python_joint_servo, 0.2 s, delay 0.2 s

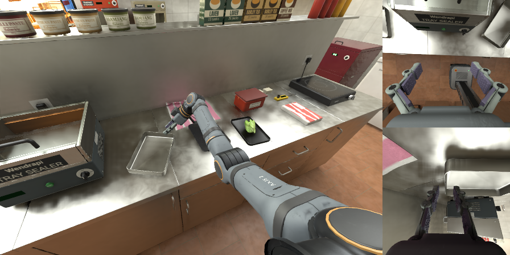R joints 51 5 50 38 -83 -63, 713 -139 929, 30 55 -78, -87 49 0, 34. L joints 22 111 126 109 -78 -142, 422 335 1181, 35 -3 -94, 6 -100 5, 106. Torso joints 715. Camera 132 -31 1457, 69 -29 -67, -38 -92 0
right.servo_j([0.895, 0.092, 0.867, 0.669, -1.453, -1.100])
right.gripper.move(0.034)
left.servo_j([0.384, 1.932, 2.200, 1.901, -1.366, -2.476])
left.gripper.move(0.106)
torso.move(0.715)

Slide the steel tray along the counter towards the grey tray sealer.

right.servo_j([0.899, 0.078, 0.740, 0.670, -1.348, -1.171])
left.servo_j([0.385, 1.930, 2.201, 1.901, -1.368, -2.475])
